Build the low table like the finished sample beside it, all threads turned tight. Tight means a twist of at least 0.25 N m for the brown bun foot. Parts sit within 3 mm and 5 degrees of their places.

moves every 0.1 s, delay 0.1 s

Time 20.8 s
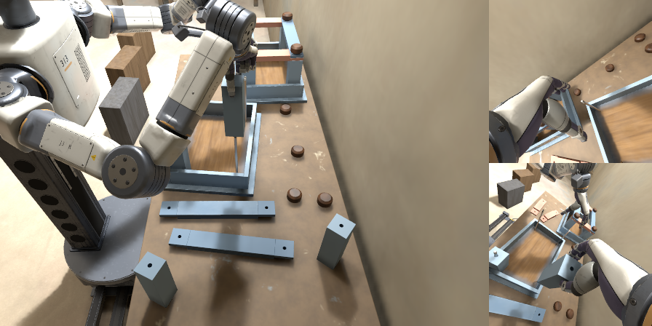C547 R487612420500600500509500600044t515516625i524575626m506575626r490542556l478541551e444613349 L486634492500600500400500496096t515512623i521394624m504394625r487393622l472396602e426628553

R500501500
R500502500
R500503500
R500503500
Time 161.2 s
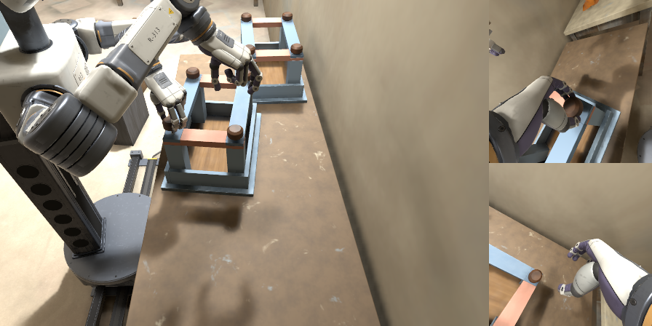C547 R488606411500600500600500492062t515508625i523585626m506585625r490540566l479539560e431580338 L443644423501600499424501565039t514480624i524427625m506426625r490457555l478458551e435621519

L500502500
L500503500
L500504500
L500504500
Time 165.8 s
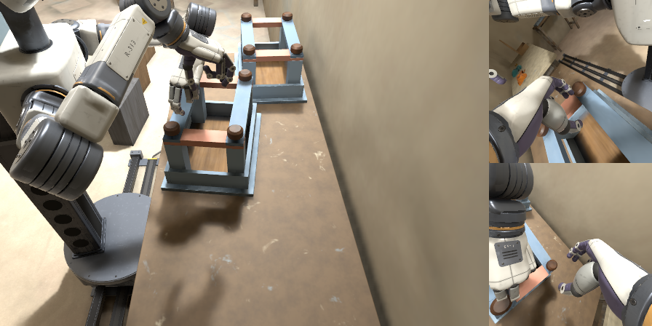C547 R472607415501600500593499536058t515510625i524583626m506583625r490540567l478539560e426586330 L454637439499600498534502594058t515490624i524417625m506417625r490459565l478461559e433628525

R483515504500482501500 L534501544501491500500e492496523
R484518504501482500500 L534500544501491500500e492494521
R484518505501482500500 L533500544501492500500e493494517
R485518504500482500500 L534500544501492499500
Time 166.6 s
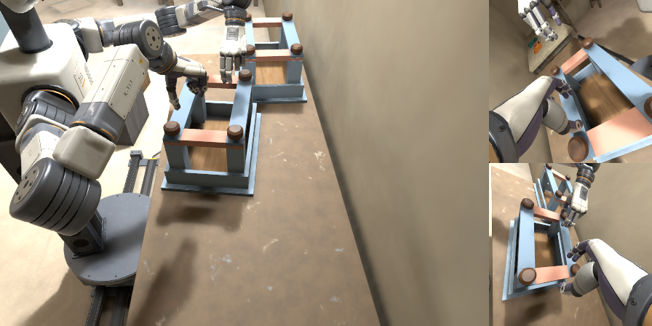C547 R458621419501600500561499580058t515510625i524583626m506583625r490540567l478539560e424598323 L483638478499600499509501600058t515490624i524417625m506417625r490460566l478461559e428625539

R485519504500482500500 L522507529501494499500
R484518504500481500500 L515507520501496499500
R484518504500482500500e498506497 L509507512
R485519504500482500500e499505498 L504504504500499500500
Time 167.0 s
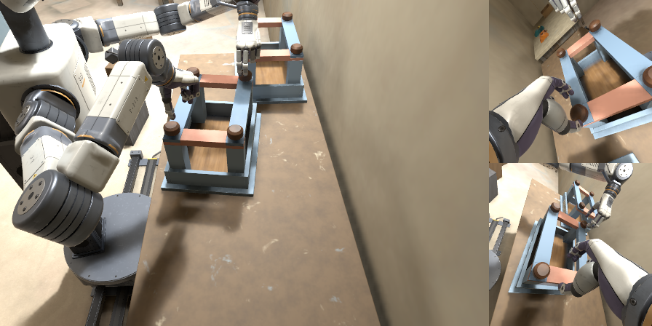C547 R451629421501600500536500593058t515510625i524583626m506583625r490540567l478539560e423603321 L493640491499600500500500600058t515490624i524417625m506417625r490460566l478461559e427624540

R485519504501482500500e500506499
R487518504500485501500
R489515503500488501500
R493511502500491500500
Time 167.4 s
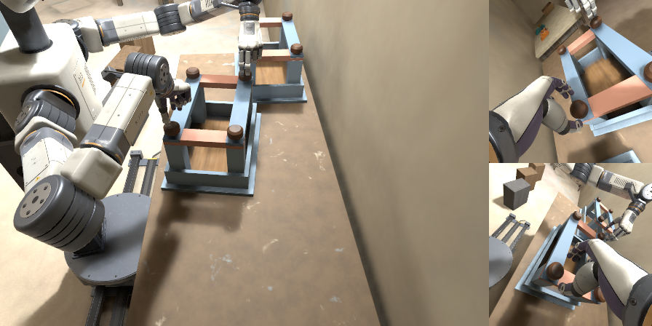C547 R445637423501600500512500599058t515510625i524583626m506583625r490540567l478539560e424605321 L494641491499600500500500600058t515490624i524417625m506417625r490460566l478461559e427624540

R496507501500495500500
R498504501500498500500
hold
R500500500
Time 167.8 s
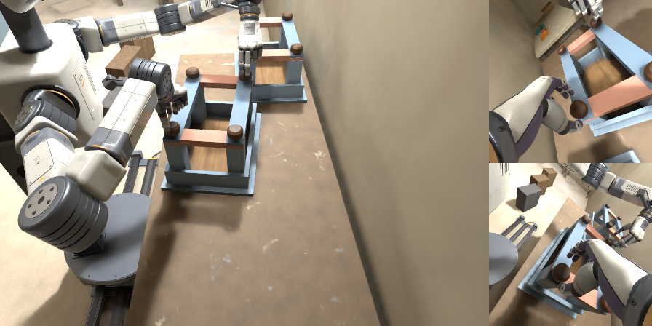C547 R443641424500600500503500600058t515510625i524583626m506583625r490540567l478539560e424606321 L494641492499600500499500600058t515490624i524417625m506417625r490460566l478461559e427624540

hold
L500501500
R500503499 L500504501
R501508499 L500507501
R501513499500500501500 L501512501
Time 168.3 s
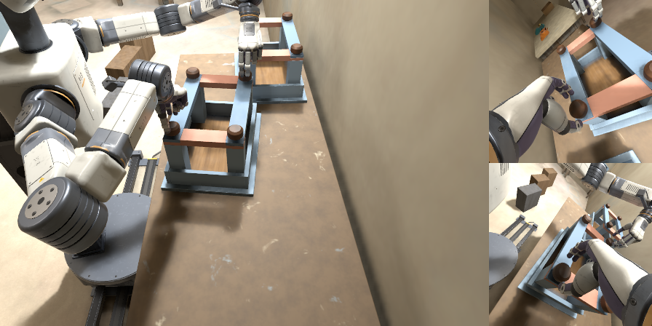C547 R443642423500600500503500600058t515510625i524583626m506583625r490540567l478539560e424606321 L494642492499600500499500600058t515490624i524417625m506417625r490460566l478461559e427624540

R501516500 L501515500
R500514500 L500514500
R500510500500496500500 L500510500500496499500
R500505500500478500500 L500505500500478499500e488506521
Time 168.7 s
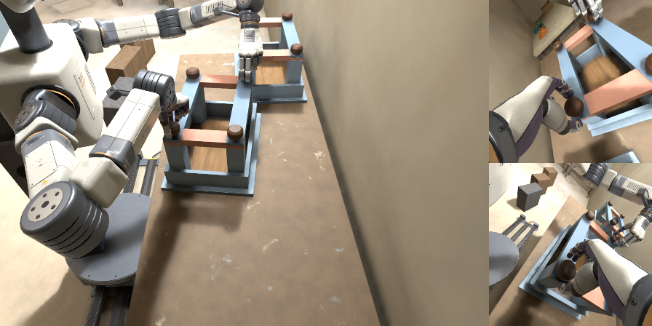C547 R443648423499600500502500600058t515510625i524583626m506583625r490540567l478539560e424609320 L494648492500600500499500600058t515490624i524417625m506417625r490460566l478461559e427627541

R500502500500459500500e524502517 L499501501500459500500
R501500501500449500500 L499500501500449500500
R501500501500447500500 L500500500500447500500
R501500500500446500500e536495535 L500500499499447500500e487503514
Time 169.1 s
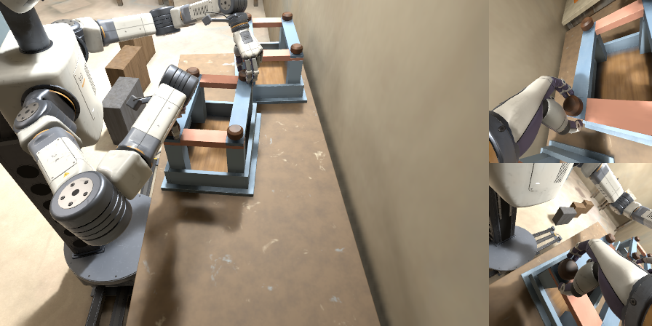C547 R443649423500600500446500584058t515510625i524583626m506583625r490540567l478539560e433609326 L494649492500600501443499582058t515490624i524417625m506417625r490460566l478461559e419630552

R500500500500446500500 L499499499499447500500e496504504
R500500501500447500500 L499500500500446500500
R500500501500445499500e529493542 L500500499500444500500
R501500500500444499500e525490543 L501500499500444500500e518484480
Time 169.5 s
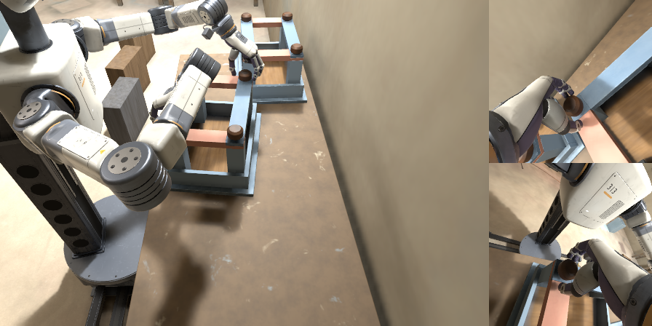C547 R443649423500600500402500520058t515510625i524583626m506583625r490540567l478539560e447608342 L494649492499600500401499517058t515490624i524417625m506417625r490460566l478461559e417630555

R501500500500445500500 L501499499500445500500
R500501500499462500500 L500499500501461500500
R500500500499484500500e505497512 L500500500501483500500
hold
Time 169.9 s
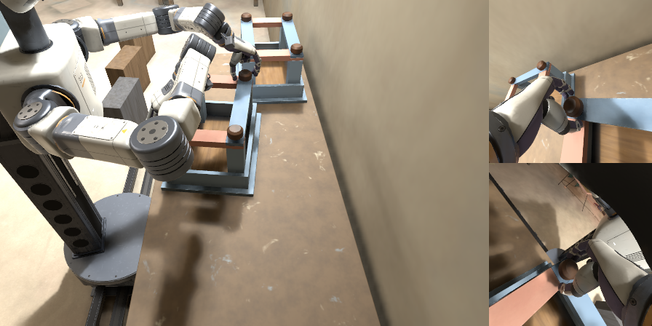C547 R443649423500600500410500456058t515510625i524583626m506583625r490540567l478539560e456606358 L494649492500600500411500454058t515490624i524417625m506417625r490460566l478461559e424626545

hold
Rt500502500i500498500m500498500 Lt500497500i500503500m500502500
R500501500500501500500t500511500i500488500m500488500 Lt500487500i500512500m500512500
R500501500500502500500t500511500 L500500499500502501500i500512500
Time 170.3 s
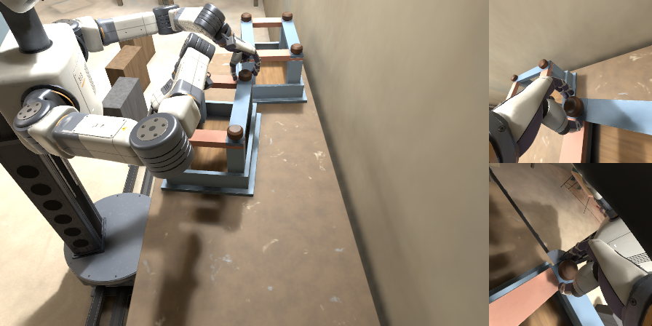C547 R443648423500600500411500455056t515511625i524582626m506582625r490540567l478539560e456605359 L494649492500600500412500453056t515489624i524418625m506418625r490460566l478461559e425625545

R500500500500504500500t500511500i500488500m500488500 L500500500500504500500t500489500i500511500m500512500
R500500500500510499500t500499500i500498500m500499500r500500499 L500500500500510500500t501500500i499500500m500499500
R501500500500518499500t501503499i499497499m500498499l501500499 L500500500500518500500t501495499i499502499m500500499r500500498l501499499
R501500500500531500500t502508498i499496498m500496498r500500497l501500497e489500477 L500501500500531500500t500490498i499504499m500502498r500500497l501500497e488503520
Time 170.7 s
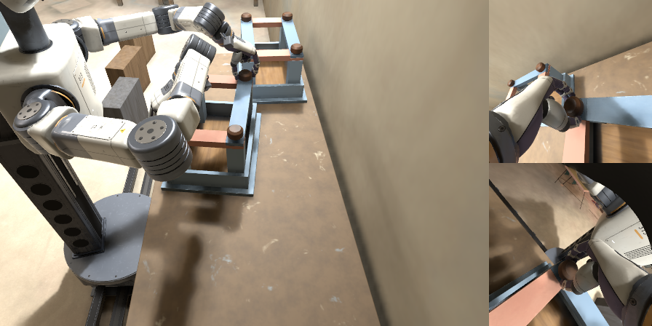C547 R443649423500600499406500465041t514518625i524574626m506574626r490540566l478539560e456605358 L494649492500600500407500463041t515482625i524425626m506426626r490460566l478461559e424626546

R501500500501542500500t502511498i499494499m500494498r500500497 L500501500500541500500
R500500500501547500500t501509499i499494499r500500497 L500500501499546500500t499489498i500508499m500506499r500500497l501500497
R500500500500549500500t501510499i499492499m499491498r500500497l501500498e474501462 L500500501499548500500r500500497l501500497
R501500500500548500500t500508499i499493499m499493498r500500497l501500498 L500500501500548500500
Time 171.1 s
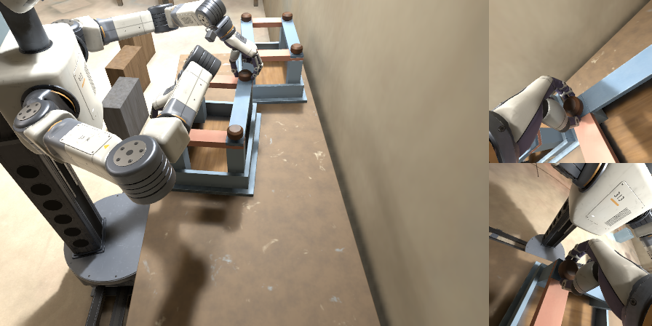C547 R443649423500600500403500525039t515520624i524573626m507575625r490540563l479539557e449607345 L494649492500600500402500522039t515480624i524425625m506426625r490460562l479461556e418628554

R501500500500548500500t500509498m500492498r500500497l500500498 L500500501500548500500r500500497l500500498
R501500500501548500500t500510498m500492498r500500497l500500498 L500500500500549500500l500500498
R501500500501548499500l500500498e466503469 L500500501500548500500
R501500500500548499500r500501497l500501498 L500501501500548501500r500499498l500499498
